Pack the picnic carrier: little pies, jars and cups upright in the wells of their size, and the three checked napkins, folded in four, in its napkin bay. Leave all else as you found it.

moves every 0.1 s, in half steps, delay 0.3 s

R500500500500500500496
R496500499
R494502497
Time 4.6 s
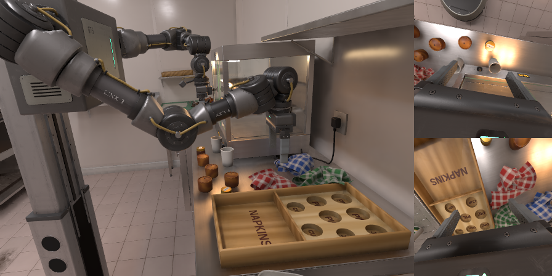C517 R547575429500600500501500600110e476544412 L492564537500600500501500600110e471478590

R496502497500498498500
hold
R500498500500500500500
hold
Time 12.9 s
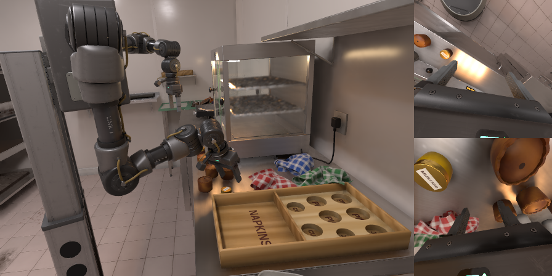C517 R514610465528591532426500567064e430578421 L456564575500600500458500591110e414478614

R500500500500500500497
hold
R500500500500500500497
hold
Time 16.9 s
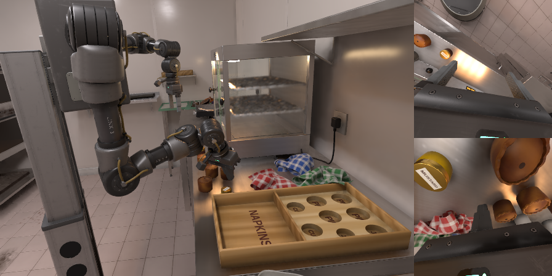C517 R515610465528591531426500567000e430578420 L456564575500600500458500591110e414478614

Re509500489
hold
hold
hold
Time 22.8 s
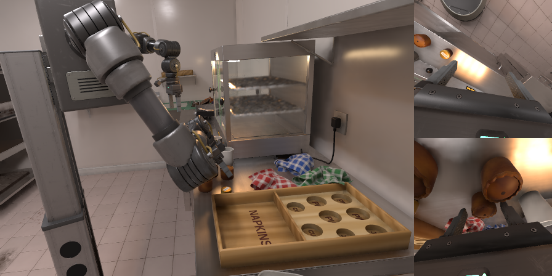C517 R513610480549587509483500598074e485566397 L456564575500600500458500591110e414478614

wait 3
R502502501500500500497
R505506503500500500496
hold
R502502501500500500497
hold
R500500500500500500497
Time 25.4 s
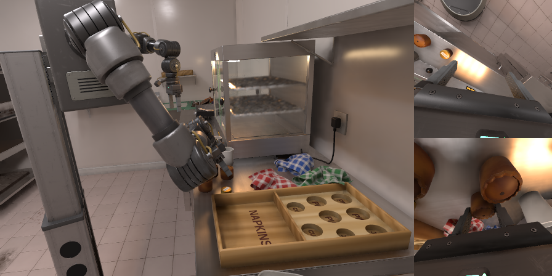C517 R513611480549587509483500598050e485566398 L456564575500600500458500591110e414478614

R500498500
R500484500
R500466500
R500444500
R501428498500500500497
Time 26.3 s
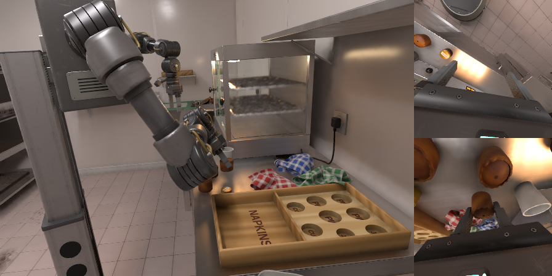C517 R513600480549587509483500598046e485566399 L456564575500600500458500591110e414478614

R578490436
R579496434
R578500436
R578500436
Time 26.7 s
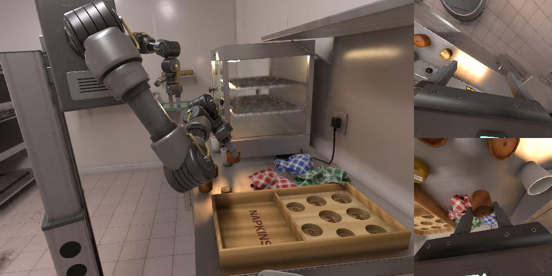C517 R521590473548587509482499598044e483567396 L456564575500600500458500591110e414478614

R579500437
R580500435
R580500433499502497500
R580500435
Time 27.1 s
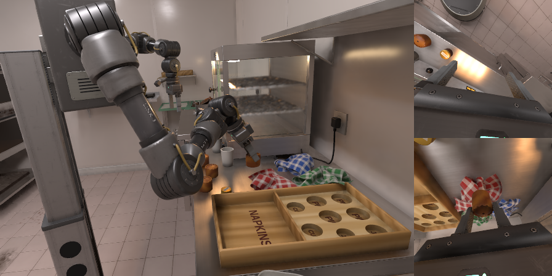C517 R538589460548587509482499598043e475571393 L456564575500600500458500591110e414478614

R581500438
R583498439498498499500
R577496448498486499500
R572498456498474499500
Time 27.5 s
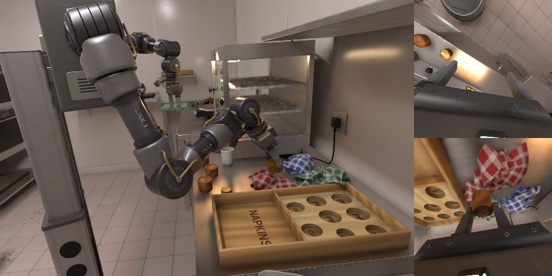C517 R554590446549587509483499598043e469574401 L456564575500600500458500591110e414478614

R567500463501466498500
R566500464501464498500
R567498467498464499500
R570498467498464499500
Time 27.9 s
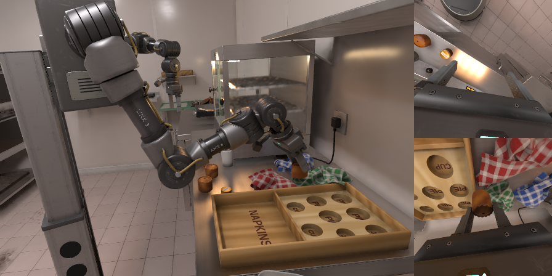C517 R568590436548587512476500597043e472572417 L456564575500600500458500591110e414478614

R568500465500464500500
R561502468500466500500
R547512476501474498500
R530526484501484498500
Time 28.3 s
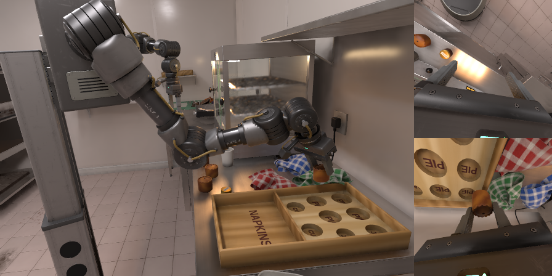C517 R583590427543587525450500586043e486563428 L456564575500600500458500591110e414478614

R513538492498492499500
R502540497
R498534499
R500526500
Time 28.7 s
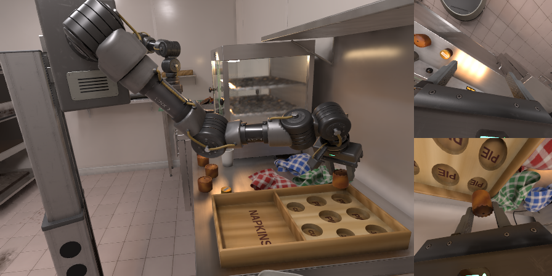C517 R593593422537586534434499575043e499555424 L456564575500600500458500591110e414478614

R500512500
hold
hold
hold
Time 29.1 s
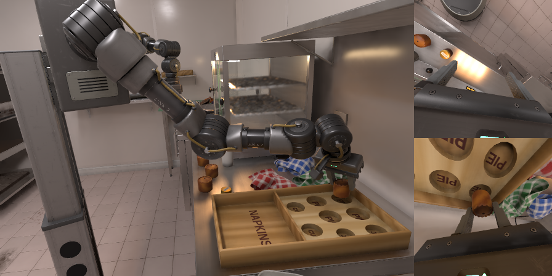C517 R594600421537587533433500574043e498556422 L456564575500600500458500591110e414478614

R500500500
hold
hold
hold
hold
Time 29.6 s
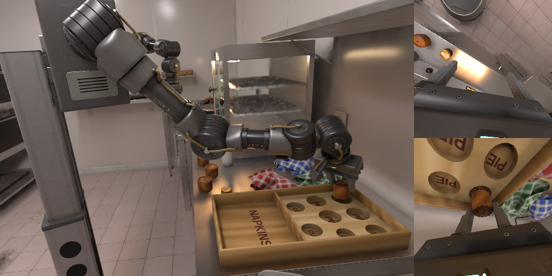C517 R594601421537587533433500574043e498556422 L456564575500600500458500591110e414478614

hold
R500502500
R502506501
R502512501
R502516501
R500518500
R500518500
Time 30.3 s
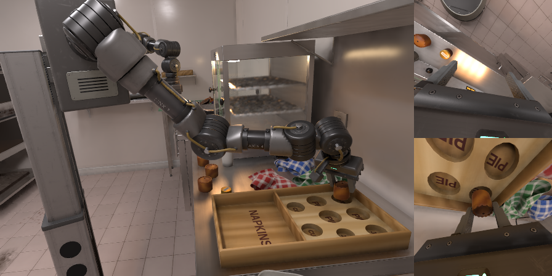C517 R594602421537587533433500574043e498556422 L456564575500600500458500591110e414478614

R498516499
R500512500
hold
hold
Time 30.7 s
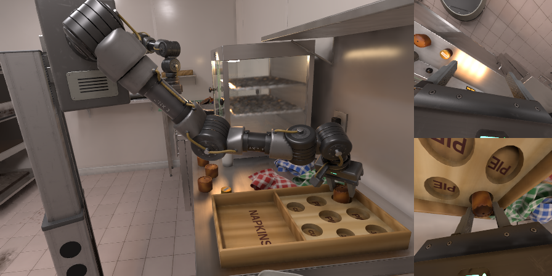C517 R594606422537587533433500574043e498556421 L456564575500600500458500591110e414478614

hold
R498500499500500500512
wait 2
R500498500
hold
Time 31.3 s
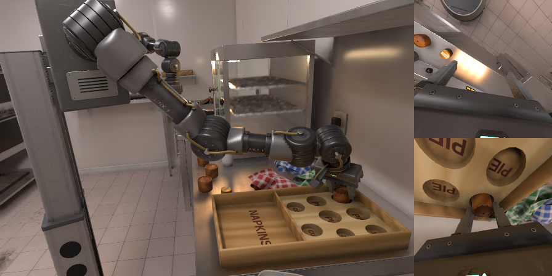C517 R594607422537587533433500574043e498556421 L456564575500600500458500591110e414478614

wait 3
R500488500
R500476500
R500460500
R500450500
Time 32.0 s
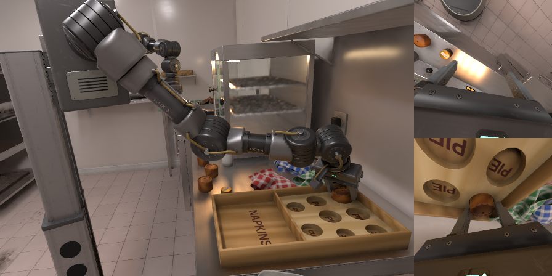C517 R594607421537587533433500574055e498556421 L456564575500600500458500591110e414478614

R500444500
R500446500
R500456500
R500466500
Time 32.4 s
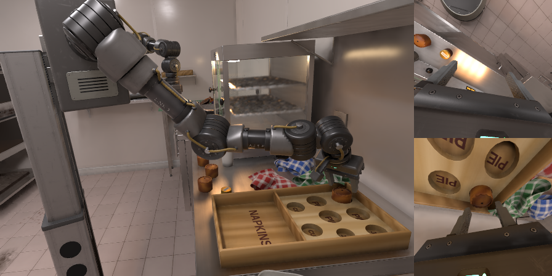C517 R594600421537587533433500574055e499555422 L456564575500600500458500591110e414478614

R500482500
hold
hold
hold
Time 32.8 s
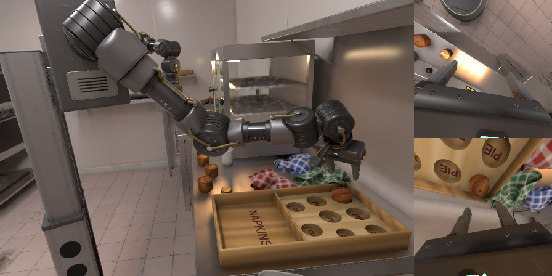C517 R594591422537587533433500574055e500554424 L456564575500600500458500591110e414478614

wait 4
R485498505500508500503
R469498511500516500506
R449498519500526500500
R434498524500534500509
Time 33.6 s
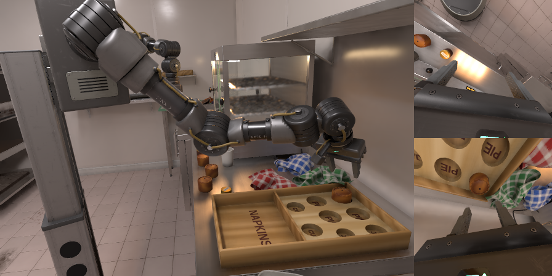C517 R594590422537587533433500574055e500554424 L456564575500600500458500591110e414478614

R426498526500538500500
R427498524500538500503
R429498525500538500500
R427500524502536501503
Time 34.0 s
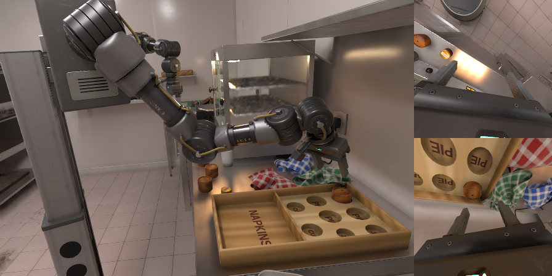C517 R585589425542587526447500585065e488562427 L456564575500600500458500591110e414478614

R422502528503532499500
R415500531501526498500
R409502534500516500500
R403504535501510503500e479502400
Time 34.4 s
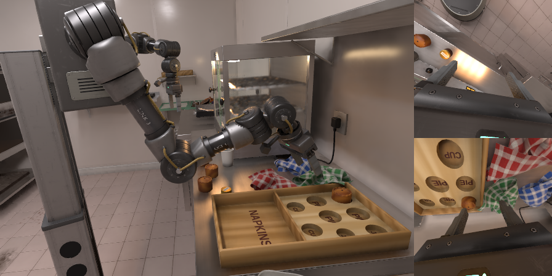C517 R570589430548587513472500596071e472572418 L456564575500600500458500591110e414478614

R402504536502506501500
R402504536500506500503
R400504535500506500500
R402504534499506502500
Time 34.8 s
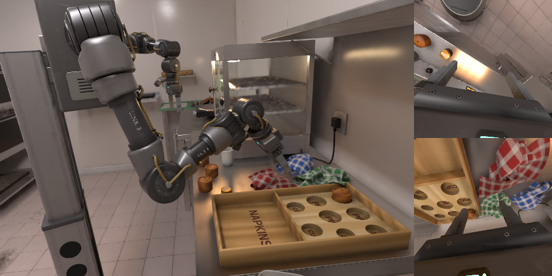C517 R553589437550586507486500599071e465575396 L456564575500600500458500591110e414478614

R402504536501506503500
R401504538502506501500
R401504538500506500500
R403504535499506502500
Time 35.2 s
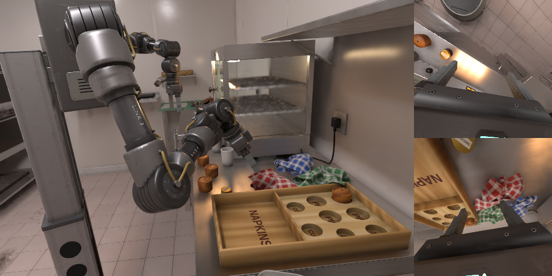C517 R530590445550586504491500600074e470569377 L456564575500600500458500591110e414478614

R402504536499506502503
R407508537500506500500
R425526530500506500500
R450544522
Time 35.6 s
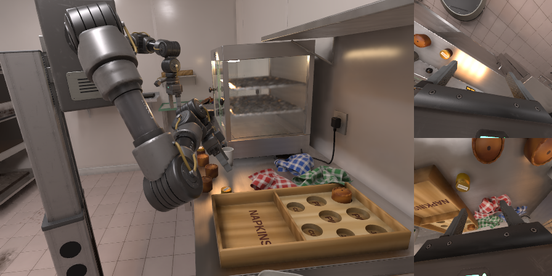C517 R511591452550586503495500600074e476566377 L456564575500600500458500591110e414478614

R476560511
R493564503498500499497
R503556499500500500496
R503544499
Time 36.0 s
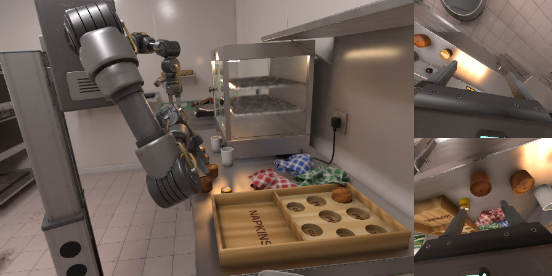C517 R493595458550587501500499600077e475569384 L456564575500600500458500591110e414478614

R502530501
R499522502500500500497
R500512500
R500504500500500500497
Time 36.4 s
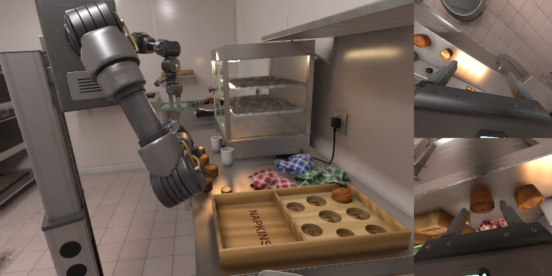C517 R491607459550587500500500600073e477568384 L456564575500600500458500591110e414478614

R501500498
hold
hold
R500500500500500500497
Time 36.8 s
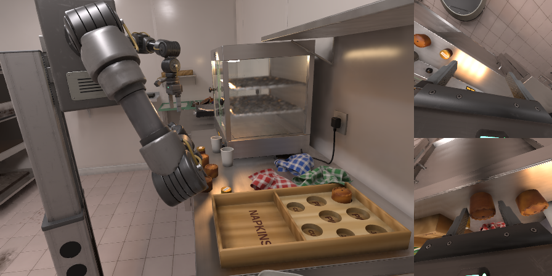C517 R491611459550587500500500600067e478567384 L456564575500600500458500591110e414478614

R500500500500500500496
hold
R500500500500500500497
hold
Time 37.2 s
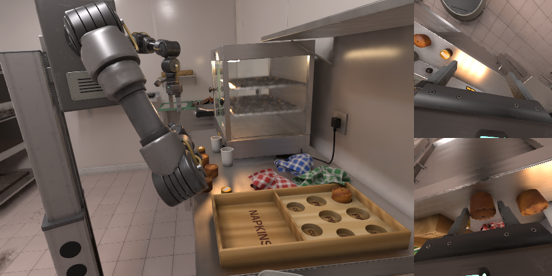C517 R491611459550587500500500600064e479567384 L456564575500600500458500591110e414478614

R500498500500500500497
hold
R498500499500500500497
hold
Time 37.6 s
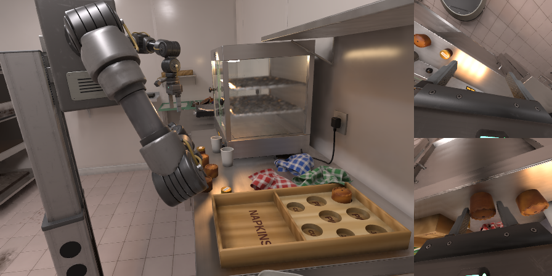C517 R491611459550587500500500600060e479567384 L456564575500600500458500591110e414478614

R500500500500500500497
hold
hold
hold
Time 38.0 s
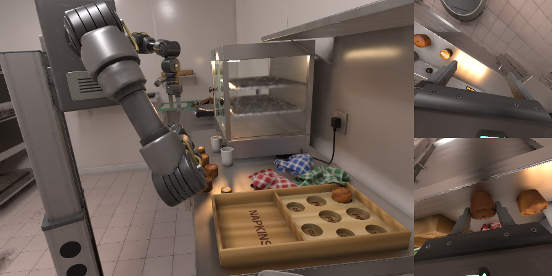C517 R491611459550587500500500600054e478567384 L456564575500600500458500591110e414478614

R500500500500500500497
R500500500500500500496
hold
hold
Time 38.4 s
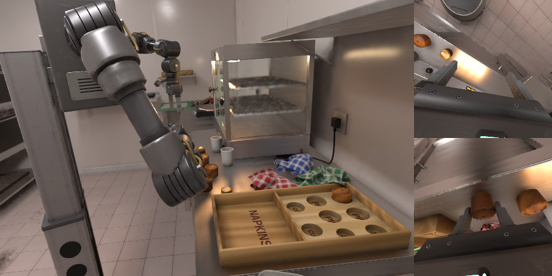C517 R491611459550587500500500600051e478567384 L456564575500600500458500591110e414478614

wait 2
R500500500500500500497
R500500500500500500496
R500500500500500500509
R500498500500500500497
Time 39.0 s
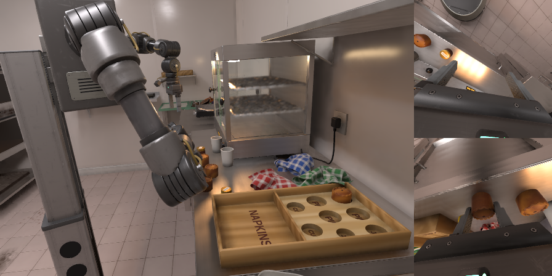C517 R491611459550587500500500600047e478567384 L456564575500600500458500591110e414478614

R500488500
R500472500
R498454499500500500509
R500436500500500500497
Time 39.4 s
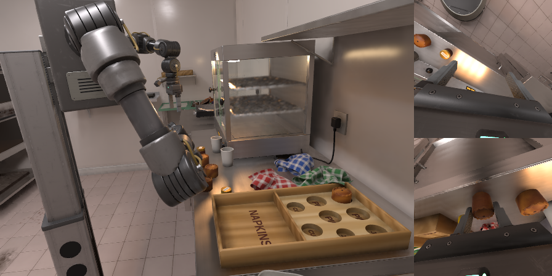C517 R491611459550587500500500600046e478567384 L456564575500600500458500591110e414478614

R504430498
R510434495
R534446481498500499496
R558460469498500499509
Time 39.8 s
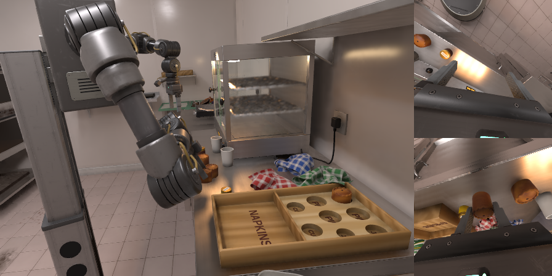C517 R491600459550587500500500600043e476568384 L456564575500600500458500591110e414478614

R576478457
R583492454501500498497
R588498450501500498509
R587500451
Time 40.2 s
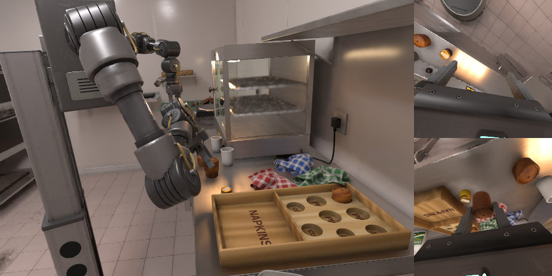C517 R500590455549587500500500600043e475568383 L456564575500600500458500591110e414478614

R586500453
R586498453
R588498453
R587500454
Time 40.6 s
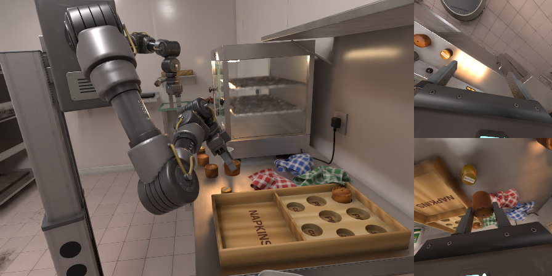C517 R517590445549587500500500600043e474566373 L456564575500600500458500591110e414478614

R587500454
R588500453
R586500453
R587500454
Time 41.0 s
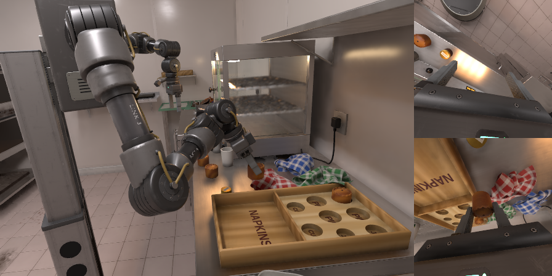C517 R535590435549587501500499600043e468568374 L456564575500600500458500591110e414478614

R587500454
R586500453
R586500453
R587500454
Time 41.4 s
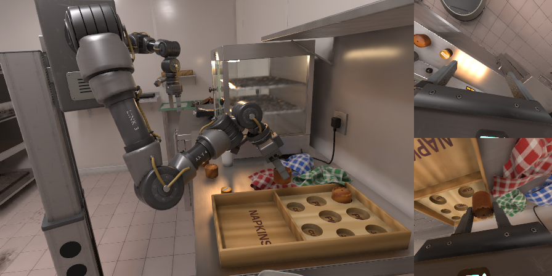C517 R553590425550587501500499600043e465574389 L456564575500600500458500591110e414478614

R589500455
R588498457
R589498455
R586500456
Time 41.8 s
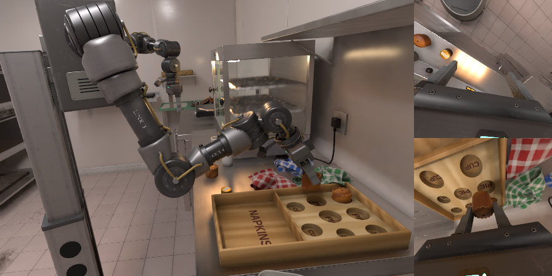C517 R569590416550587501500499600043e472573403 L456564575500600500458500591110e414478614

R576508461
R563522469
R540536483
R518542495
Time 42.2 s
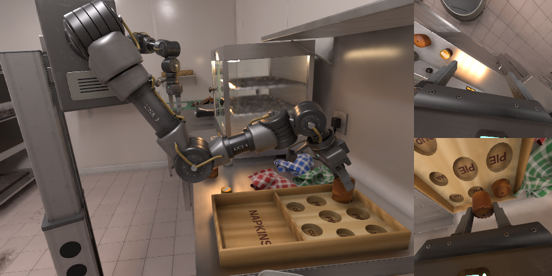C517 R587590406550587500500500600043e486566410 L456564575500600500458500591110e414478614

R503540502
R498528503
R498516503
hold
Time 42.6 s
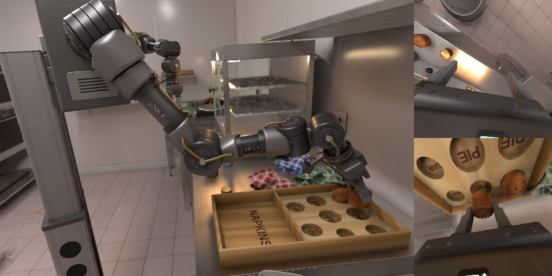C517 R596597401550587500500500600043e492562411 L456564575500600500458500591110e414478614

hold
hold
R500502500
R500508500
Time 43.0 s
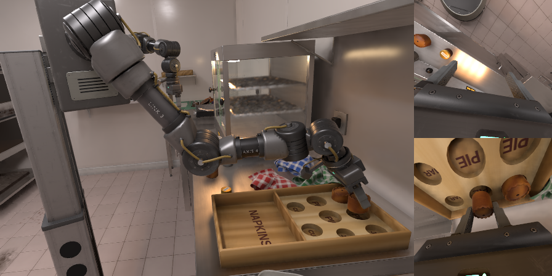C517 R595601401550587500500500600043e492562412 L456564575500600500458500591110e414478614

R500516500
R499520502
R499522502
R500522500
R498516499
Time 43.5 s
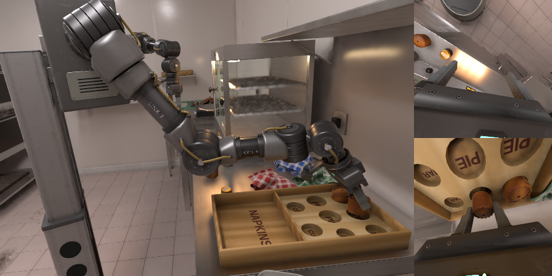C517 R596603401550587500500500600043e492562412 L456564575500600500458500591110e414478614

R498512499
hold
hold
hold
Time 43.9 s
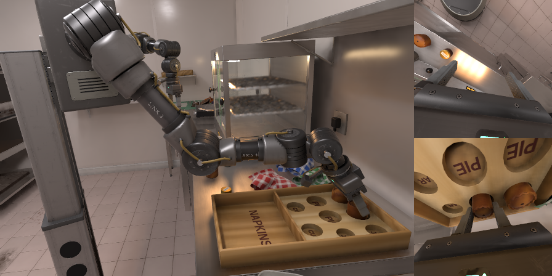C517 R596607402550587500500500600043e491563412 L456564575500600500458500591110e414478614

R500500500500500500512
hold
hold
hold
hold
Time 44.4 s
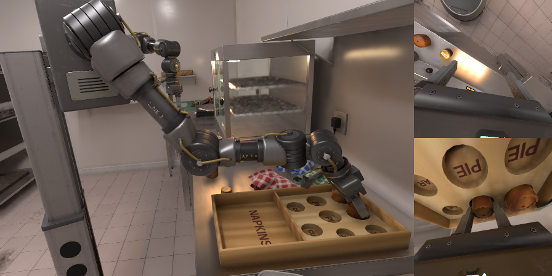C517 R595608402550587500500500600043e491563412 L456564575500600500458500591110e414478614

hold
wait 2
R500486500
R500470500
R500452500
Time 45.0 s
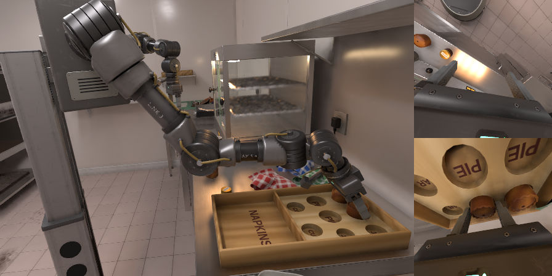C517 R595608402550587500500500600055e491563412 L456564575500600500458500591110e414478614

R500440500
R496434502
R488438511500500500504
R464456534500496500500
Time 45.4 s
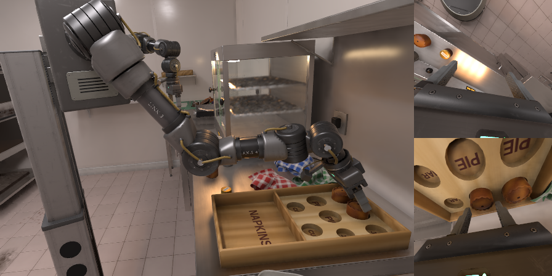C517 R595603402550587500500500600055e491562412 L456564575500600500458500591110e414478614

R438472555500492500503
R422486568500490500500
R419494573500490500504
R419498573500492500500
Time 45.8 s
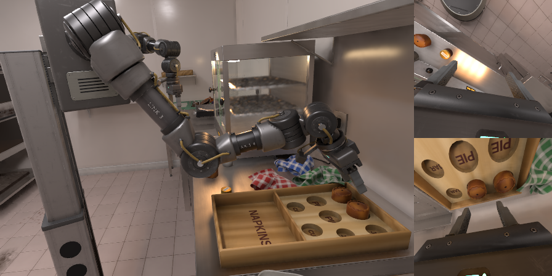C517 R591590406550586501498500600062e490563410 L456564575500600500458500591110e414478614

R419500573501492503503
R419502573501490503500
R419502573500490500500
R420500572500492500500
